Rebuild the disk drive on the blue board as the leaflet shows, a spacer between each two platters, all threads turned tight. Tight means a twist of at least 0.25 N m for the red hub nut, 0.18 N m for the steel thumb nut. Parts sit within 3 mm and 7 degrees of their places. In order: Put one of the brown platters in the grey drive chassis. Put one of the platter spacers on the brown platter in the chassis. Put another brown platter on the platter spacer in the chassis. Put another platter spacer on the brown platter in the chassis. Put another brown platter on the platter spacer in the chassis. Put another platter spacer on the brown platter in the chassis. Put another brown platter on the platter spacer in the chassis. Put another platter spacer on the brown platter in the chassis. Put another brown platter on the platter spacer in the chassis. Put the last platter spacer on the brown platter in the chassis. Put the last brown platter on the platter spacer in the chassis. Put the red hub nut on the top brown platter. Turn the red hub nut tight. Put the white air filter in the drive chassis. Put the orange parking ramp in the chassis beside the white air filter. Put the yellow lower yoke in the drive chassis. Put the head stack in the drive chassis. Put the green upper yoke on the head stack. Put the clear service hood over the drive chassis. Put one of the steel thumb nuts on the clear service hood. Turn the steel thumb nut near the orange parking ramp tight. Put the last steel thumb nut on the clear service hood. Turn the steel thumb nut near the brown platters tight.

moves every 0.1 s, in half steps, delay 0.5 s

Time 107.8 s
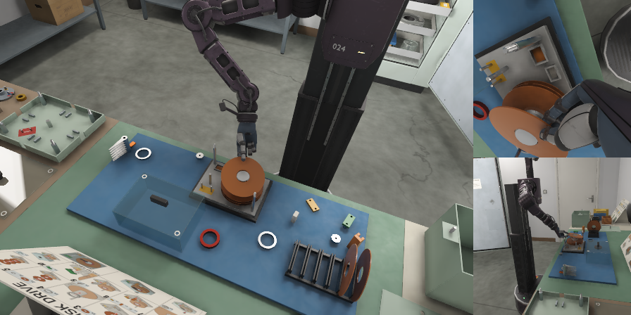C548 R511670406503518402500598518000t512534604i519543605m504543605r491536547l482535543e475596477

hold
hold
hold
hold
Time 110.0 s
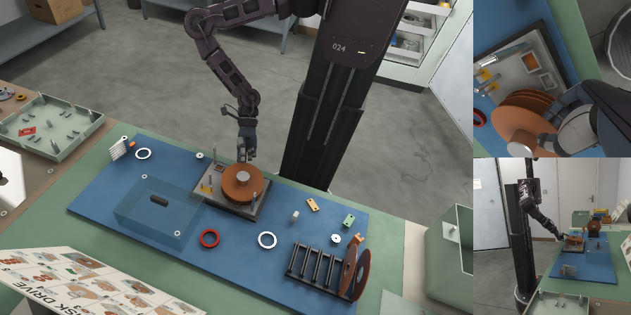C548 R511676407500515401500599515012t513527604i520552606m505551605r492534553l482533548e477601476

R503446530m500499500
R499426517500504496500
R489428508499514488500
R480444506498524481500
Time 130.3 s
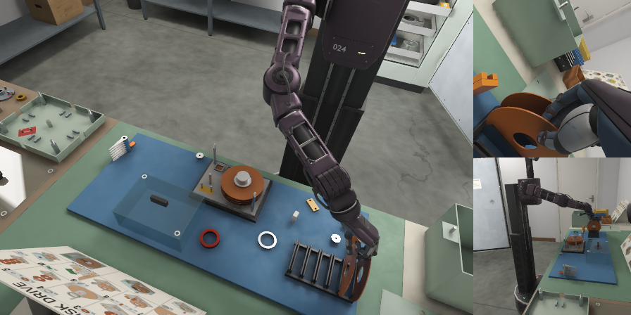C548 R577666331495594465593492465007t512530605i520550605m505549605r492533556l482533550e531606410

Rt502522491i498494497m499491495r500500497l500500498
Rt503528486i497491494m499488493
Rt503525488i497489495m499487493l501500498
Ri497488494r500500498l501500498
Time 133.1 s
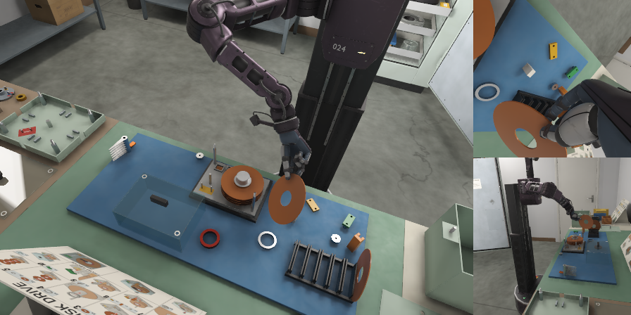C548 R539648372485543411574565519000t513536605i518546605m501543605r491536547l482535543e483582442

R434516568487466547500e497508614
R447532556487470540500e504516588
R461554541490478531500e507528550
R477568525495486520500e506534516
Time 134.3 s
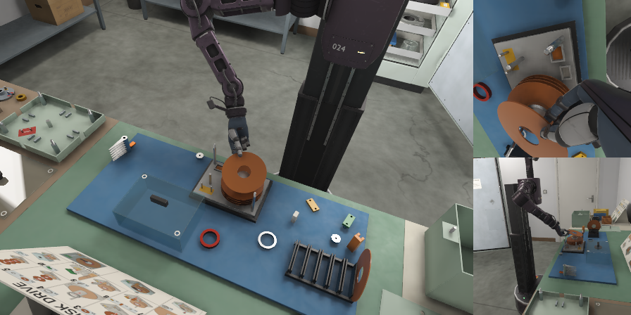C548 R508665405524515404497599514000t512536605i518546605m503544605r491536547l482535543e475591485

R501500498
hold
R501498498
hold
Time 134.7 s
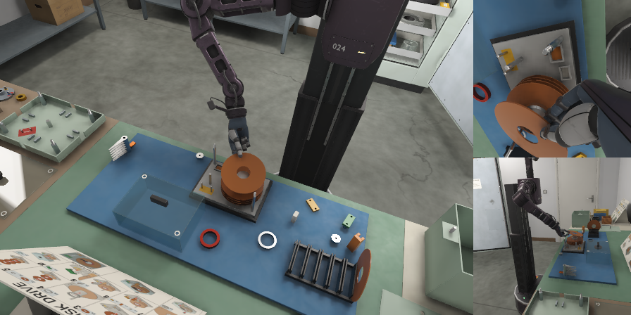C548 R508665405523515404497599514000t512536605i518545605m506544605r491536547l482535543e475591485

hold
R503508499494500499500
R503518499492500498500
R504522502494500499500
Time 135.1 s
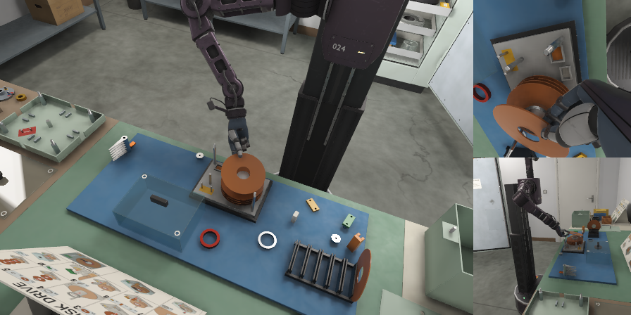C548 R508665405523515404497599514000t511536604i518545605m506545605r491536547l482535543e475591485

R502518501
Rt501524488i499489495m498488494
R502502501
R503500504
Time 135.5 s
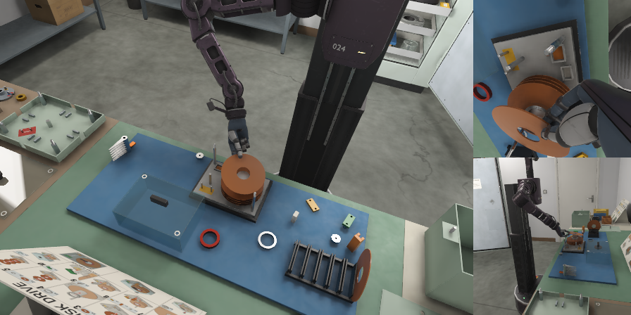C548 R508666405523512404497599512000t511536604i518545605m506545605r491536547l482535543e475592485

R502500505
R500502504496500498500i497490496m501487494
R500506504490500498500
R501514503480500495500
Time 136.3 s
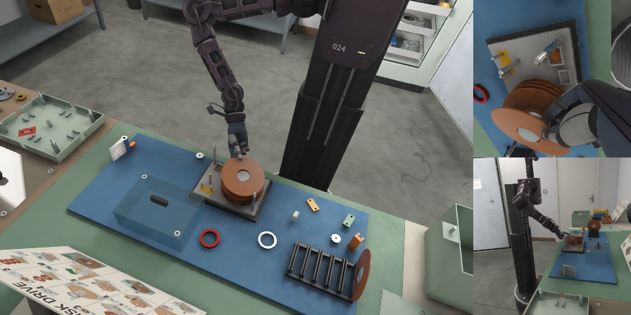C548 R508670405523509403498600509000t510536604i520544605m506545606r491536547l482535543e476596486

hold
hold
hold
R504498502503500499500t505522491i499493497m499488493
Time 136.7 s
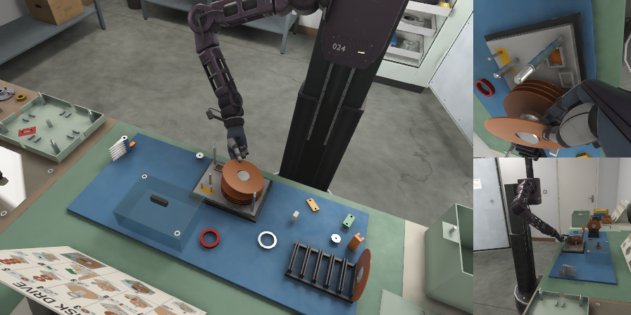C548 R508673406524494403501600494000t509536604i519543604m508546606r491536547l482535543e479604491

R504498502504500500500t502509497i500497499m500495498
R504498502510500502500t500499500i500501500m501501500
R502498501515500505500t500498500i500503500m502503500
R503496499518500504500t500496500i500504500m501505500
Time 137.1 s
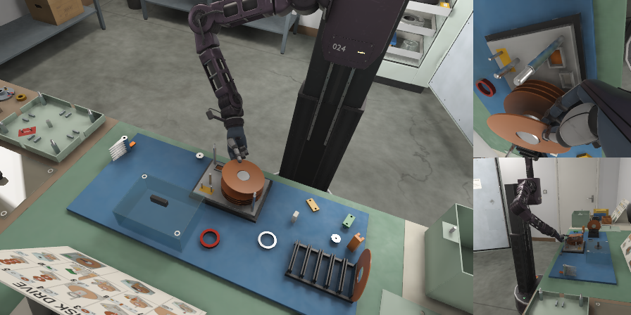C548 R508673406523494403501600494000t509535605i519543604m505545606r491536547l482535543e479604491

R503496499518500504500t502492499i500509500m500507499r500499503l500499502
R503496499518500504500i500506501m500507499l501498503
R502498501516500503500t503496500m500505499r500498506l500498504
R502498501510500502500t502499500m501503499r500500503
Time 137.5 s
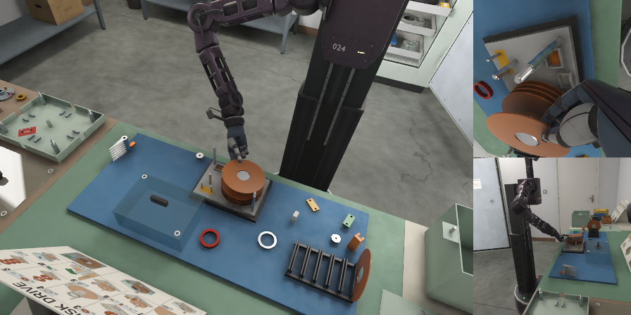C548 R508673406523499403500600499000t509533605i519544605m505547607r491536547l482535543e479603490

Rr500501503
Rm501501500r500500502l501500501
Rr500500502l501500501
R502500501m500499501l501500501
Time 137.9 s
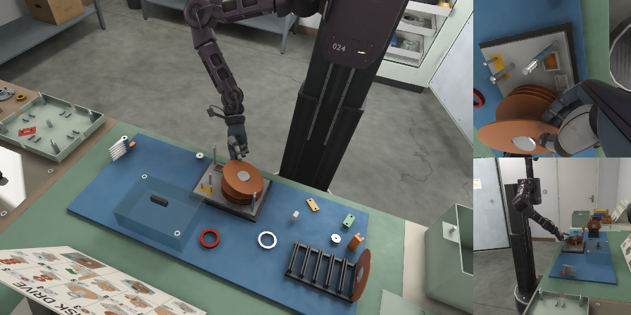C548 R508673406523512403497599511013t511527604i519552605m505553605r491535550l482533545e476598486

R499500517r500500501l500500501
R493494534r500499501l500500502
R493468534m500499500
R499446521501502498500
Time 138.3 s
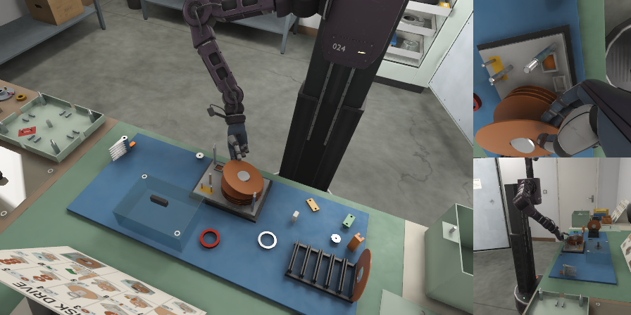C548 R508673407523515404497599514014t512527604i519552606m506554604r492535553l482533547e476597485

R506446501503510488500
R510458483508520479500
R514472471508526473500
R515482467509530471500
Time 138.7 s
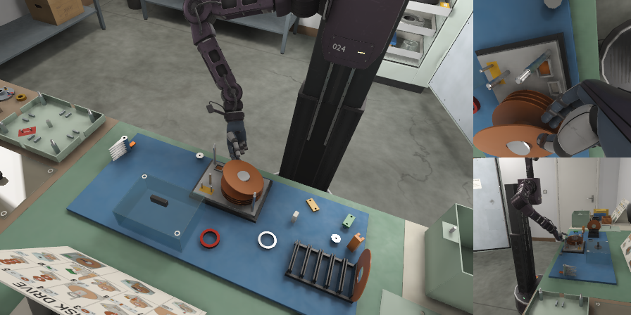C548 R507672411523515404497599514013t512527604i519552606m506553605r492535555l482533549e476596488

R520488463512536466500
R522492458514540460500
R524494454514542456500
R522496453513542458500
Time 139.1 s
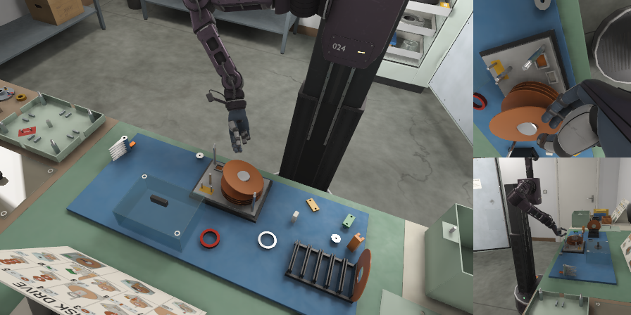C548 R507663411517516403505598517013t512527604i519552606m506553605r492534555l482533550e475589492

R522496453513544458500
R522496453515544459500
R523498451517546459500
R521498450517546459500
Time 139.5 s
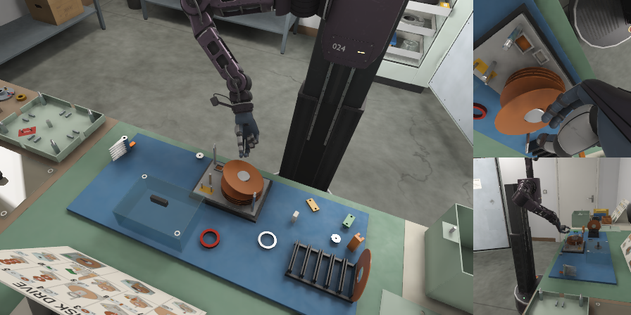C548 R510660404497522403533592520013t512527604i519552606m506553605r492534555l482533550e475591485

R523498451517544459500
R521496452516544461500
R519496451516546461500
R520498450516546461500
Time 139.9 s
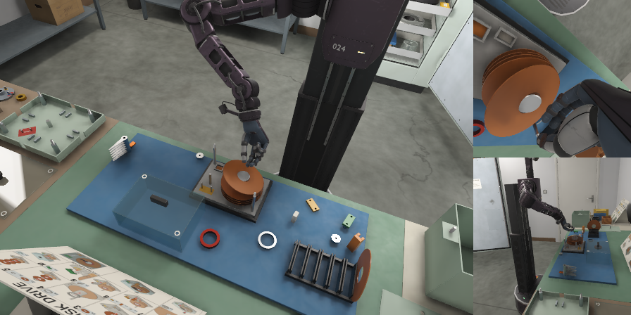C548 R514660395477536410565575513013t512527604i519552606m506553605r492534555l482533550e475594475

R521498450516546461500
R520498450517546459500
R519498451517546459500
R517498450516546461500
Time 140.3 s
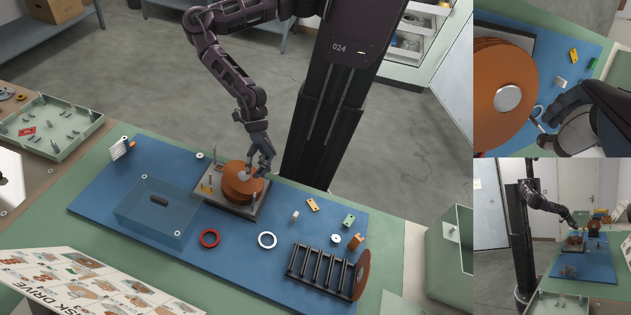C548 R518660384462558428587549494013t512527604i519552606m506553605r492534555l482533550e477597464

R517498450517546464500
R516500452519546465500
R517502450519548465500
R517506450519548465500
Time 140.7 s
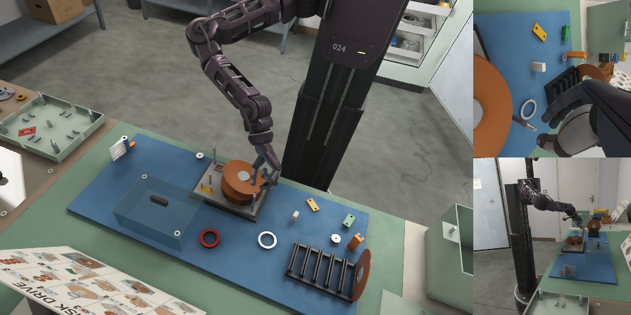C548 R521661374461578451591525468013t512527604i519552606m506553605r492534555l482533550e481601455

R515512454518544467500
R514516460516540470500
R512520466513536473500
R510526469511532477500
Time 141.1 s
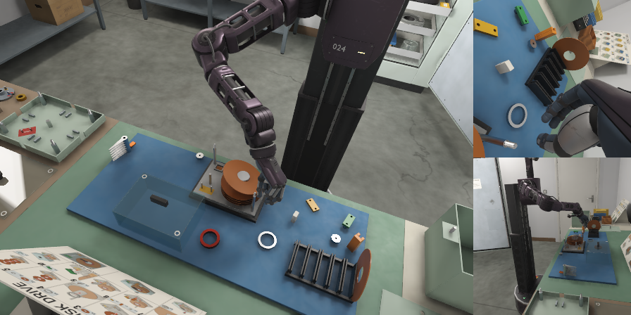C548 R525661364471592474580508441013t512527604i519552606m506553605r492534555l482533550e486604446

R509546477508524484500
R507566486505516489500
R503570493
R503560499
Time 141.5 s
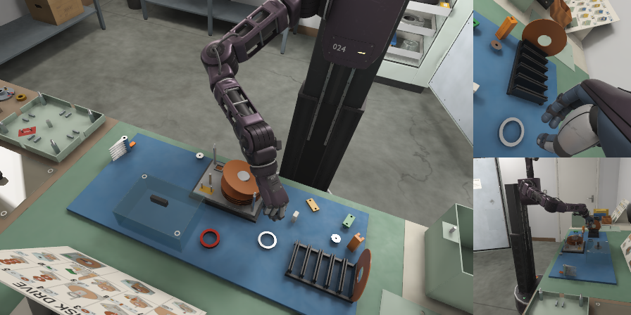C548 R528665356489599493559501420013t512527604i519552606m506553605r492534555l482533550e493607437

R504534502
hold
R502500501
hold
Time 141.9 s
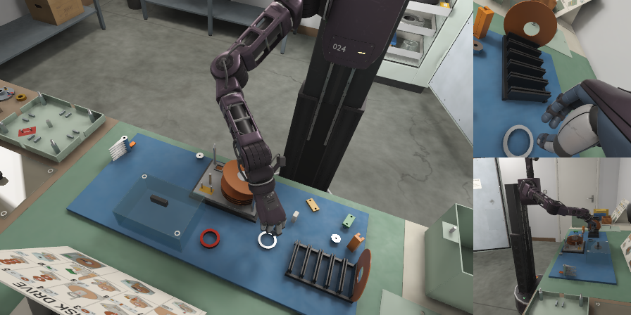C548 R529675351500600500546500411013t512527604i519552606m506553605r492534555l482533550e499613433

Ri501500500
Rt500496501i501505501m500502501r500499501
Rt500485502i500518502m499511502r500498510l501499503
Rt500472501i499527501m499520503r499507532l501501522
Rt501468498i498531497m498530500r496537545l498520539
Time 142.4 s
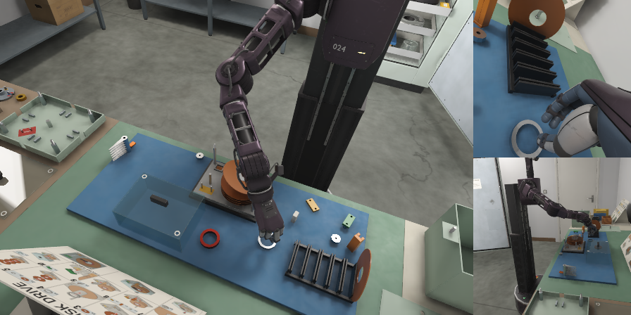C548 R530682351500600500546500411013t512527604i519552606m506553605r492534555l482533550e503617432

Rt501476497i498521496r498556535l493549533
Rm499518497r499543516l492551515
Rr501526500l497532500
Rr501510498l500513496
R502502501t500505501i500493501m500495499r500499499l501498501
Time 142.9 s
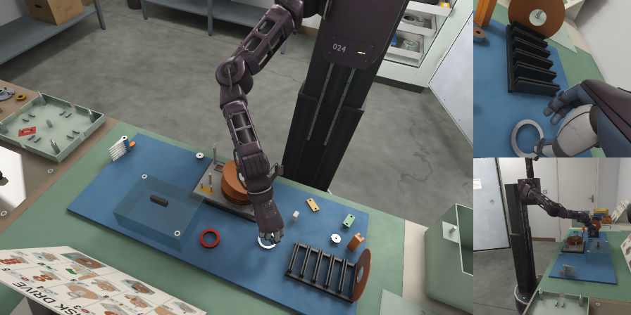C548 R529682351500600500546500411040t512513606i520568608m505563607r491532568l483531556e503617432

R502518501t500511501i500490501m500488500r500490500l501497501
R502534501t500508501
R502538501t499505500i500494500r500496500l500498501
R502534501500502500500t499502500m499499500r500498500
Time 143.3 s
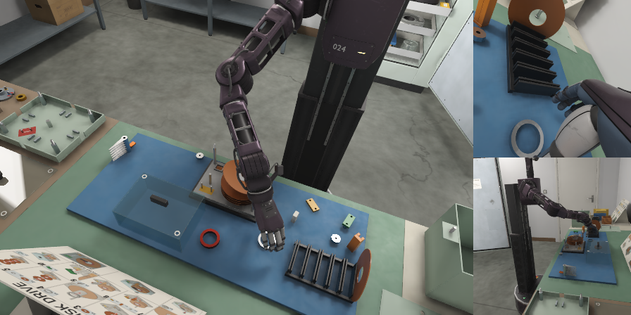C548 R529682351500600500546500411081t513490603i518589604m504588606r489584603l476581589e503617432

R504532502t500507501i500495501m500499500
R502528501t500502500i500500501m500499500
R502516501m500499500
Ri500501500
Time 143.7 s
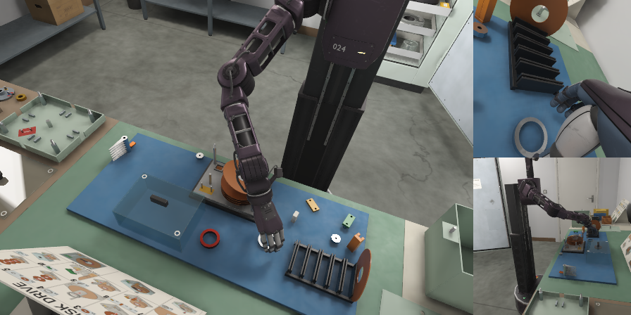C548 R529685351500600500547500411069t513498605i518580605m504580605r490579602l477580590e505618432

hold
hold
Rt500505500i500497500m500495500r500496500l500496501
hold
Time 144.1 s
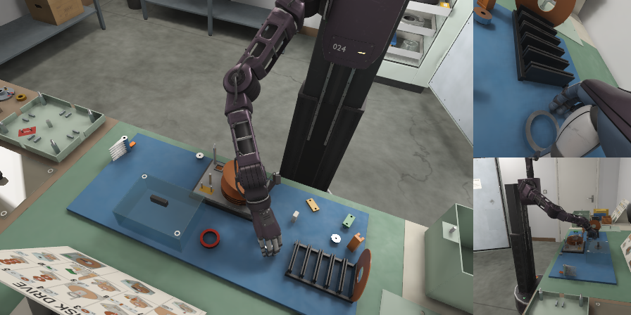C548 R529692351500600500546500411061t513503605i518576606m504578605r490578602l477579590e509622431

Ri500497500r500496500l500495501
Rt500504500i500497500m500495500r500496500l500494500
Rt500504500i500497500m500495500r500496500l500494500
Rt500504500i500496500m500495500r500495500l500495500
Rt500504500m500495500r500495500l500494500
Rt500504500i500496500m500495500r500495500l500494500
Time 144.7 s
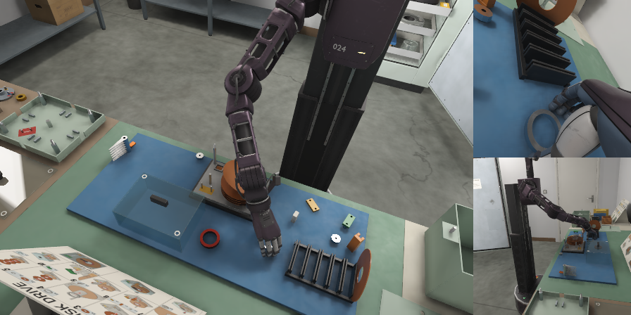C548 R529693351500600499546500411058t513505605i518575606m503576605r490575602l477575591e509622431

Rt500504500i500496500m500495500r500495500l500495500
Rt500499500i500496500m500501500r500495500l500495500
Ri500496500m500501500r500495500l500495500
Ri500495500r500494500l500495500
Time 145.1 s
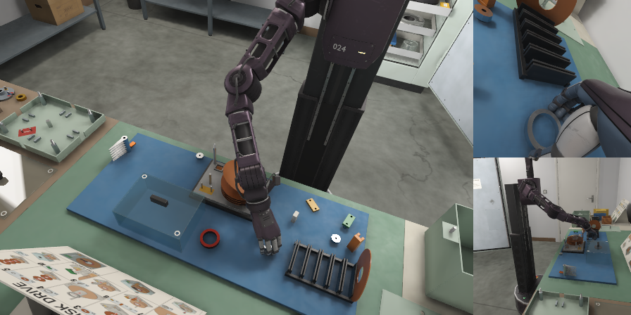C548 R529693351500600500546500411052t513507605i518573606m503571605r490570602l477568592e509622431

Rr500494500l500495500
Rt500501500r500494500l500495500
Rt500504500i500499500m500499500r500506500l500509500
Rt500509500i500497500m500498500
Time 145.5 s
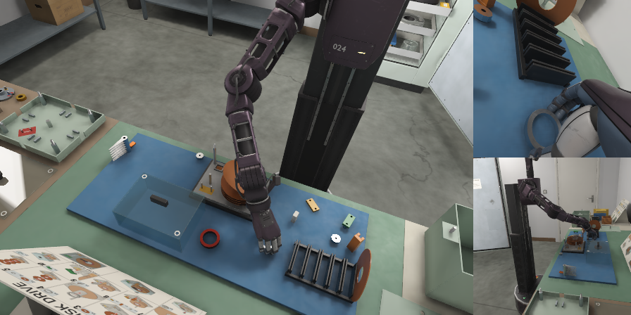C548 R529693351500600500546500411049t513508605i518570606m503569605r490563602l477561592e509622431

Rt500513499i500495499m500497499
Ri499493500
Rt501513498i499491499m500495499r500498499l501499500
hold
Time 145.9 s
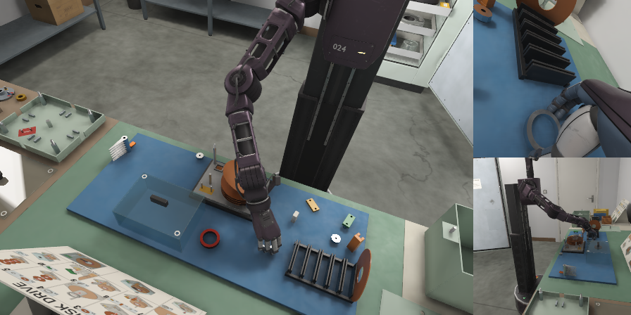C548 R529693351500600500546499411050t513507605i518569606m503569605r490557603l476555592e509622431

Rt501512499m500494500
Rm500495500
hold
R502496501
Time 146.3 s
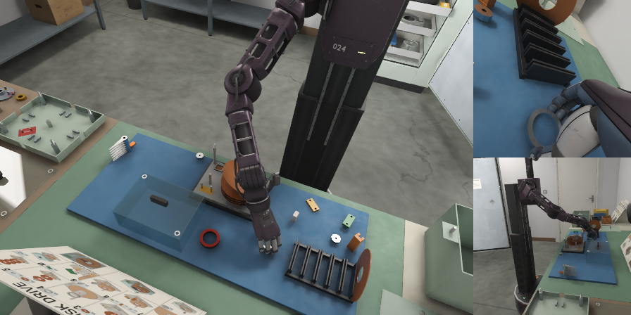C548 R529693352500600500546500411047t513510605i518570605m503569605r490564603l476566592e509622431

R502488501
R503470499
R503446499
R504418502e457458506
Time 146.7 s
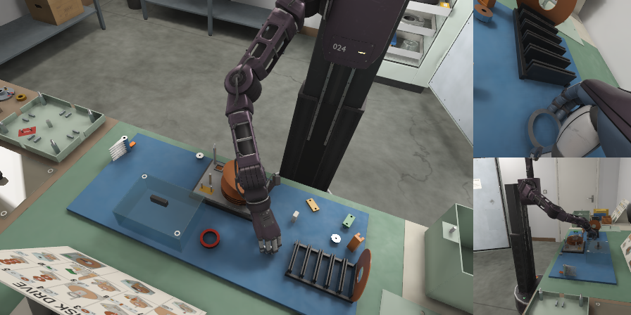C548 R529693351500600500546500411046t513510604i518569605m503568605r490562602l477564592e509622431

R501392503500498500500
R495386520500494500500
R483392545501486498500
R470420577501476498500
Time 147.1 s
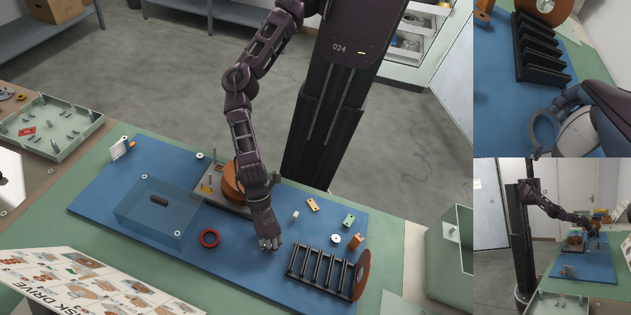C548 R529689351500600500546500411046t513510605i518569605m503568605r490562602l477564592e507621432

R460458598502468501500
R454488611502464501500
R454504615501464498500
R457512608501466498500
